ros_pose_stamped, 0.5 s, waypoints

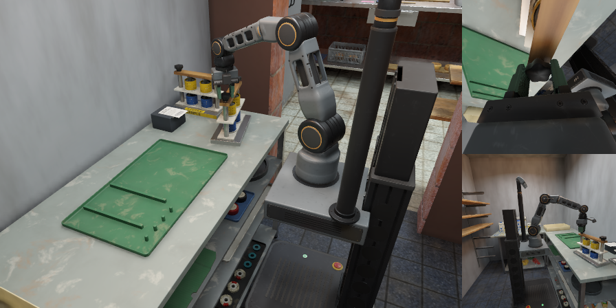R 474 -171 1026, 0 1 -100, -80 -59 0, 40. Base. Camera -69 985 1575, 35 -76 -55, -92 -40 -2
pose: {position: {x: 0.4737, y: -0.1709, z: 1.0260}, orientation: {x: -0.893, y: 0.450, z: 0.003, w: 0.003}}
gripper: {position: 0.0396}
base: {forward: 0.0000, left: 0.0000, turn_left: 0.000}

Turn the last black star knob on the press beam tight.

pose: {position: {x: 0.4750, y: -0.1726, z: 1.0268}, orientation: {x: -0.529, y: 0.848, z: -0.001, w: -0.001}}
gripper: {position: 0.0348}
